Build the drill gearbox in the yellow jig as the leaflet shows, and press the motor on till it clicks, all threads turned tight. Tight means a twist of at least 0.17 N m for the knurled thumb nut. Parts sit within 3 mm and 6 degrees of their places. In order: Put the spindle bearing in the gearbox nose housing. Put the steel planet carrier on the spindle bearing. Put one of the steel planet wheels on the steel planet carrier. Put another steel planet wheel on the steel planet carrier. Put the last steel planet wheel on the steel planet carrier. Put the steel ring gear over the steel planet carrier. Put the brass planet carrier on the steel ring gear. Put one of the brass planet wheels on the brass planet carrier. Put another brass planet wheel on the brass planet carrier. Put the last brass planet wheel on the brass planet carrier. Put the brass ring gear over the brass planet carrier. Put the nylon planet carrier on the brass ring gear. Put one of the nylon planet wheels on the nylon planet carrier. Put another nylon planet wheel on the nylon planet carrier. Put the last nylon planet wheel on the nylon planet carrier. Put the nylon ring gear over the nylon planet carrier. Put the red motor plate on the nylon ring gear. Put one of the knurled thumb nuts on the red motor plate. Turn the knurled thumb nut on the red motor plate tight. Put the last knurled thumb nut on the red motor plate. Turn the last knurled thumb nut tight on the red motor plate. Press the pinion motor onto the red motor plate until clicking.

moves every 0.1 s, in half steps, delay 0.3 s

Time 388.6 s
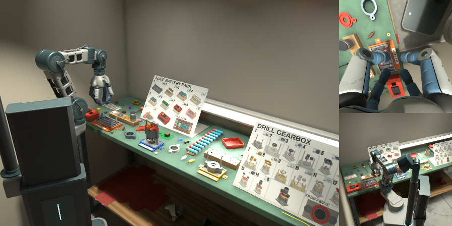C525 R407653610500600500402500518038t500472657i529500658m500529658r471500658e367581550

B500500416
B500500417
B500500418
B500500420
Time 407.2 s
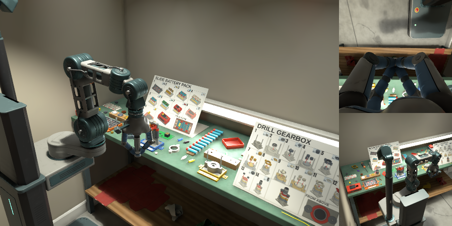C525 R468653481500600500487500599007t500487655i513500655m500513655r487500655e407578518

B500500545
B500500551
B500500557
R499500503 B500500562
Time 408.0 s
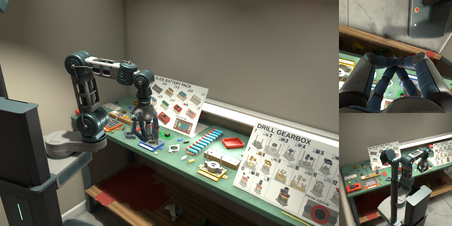C525 R474653512500600500460500592007t500487655i513500655m500513655r487500655e405578530

B500500579
B500500581
B500500583
B500500584
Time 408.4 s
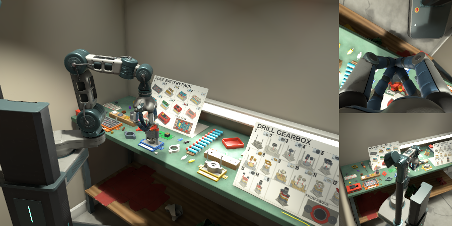C525 R472653537500600500440500580007t500487655i513500655m500513655r487500655e401578538

B500500584
B500500584
B500500582
B500500580
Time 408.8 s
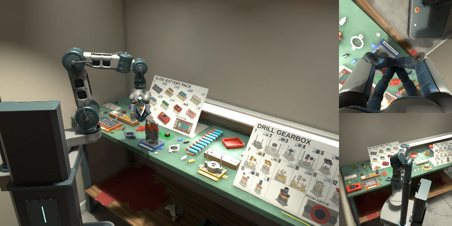C525 R463653563500600500422500562007t500487655i513500655m500513655r487500655e394578546

B500500578
B500500576
B500500572
B500500568
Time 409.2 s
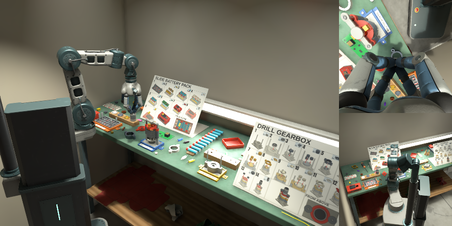C525 R448653585500600500409500541007t500487655i513500655m500513655r487500655e386578553

B500500563
B500500558
B500500553
B500500547
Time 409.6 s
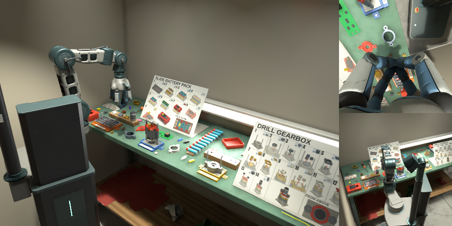C525 R431653602500600500402500520007t500487655i513500655m500513655r487500655e377578556

B500500541
B500500535
B500500529
B500500521
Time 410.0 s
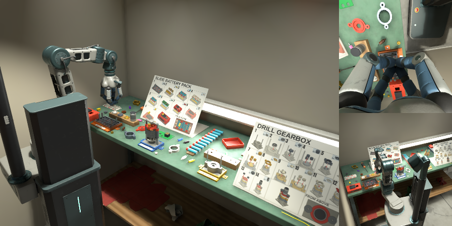C525 R417653611500600500400500505007t500487655i513500655m500513655r487500655e370578558

R503500500 B500500514
B500500507
hold
hold
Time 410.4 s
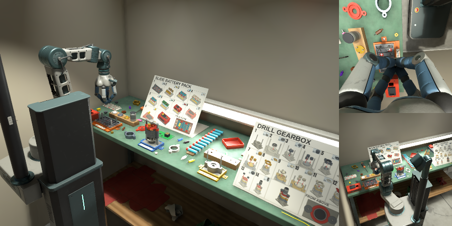C525 R409653615500600500400500497007t500487655i513500655m500513655r487500655e366578558

E498500
E482503
E453507
E419512
E392516
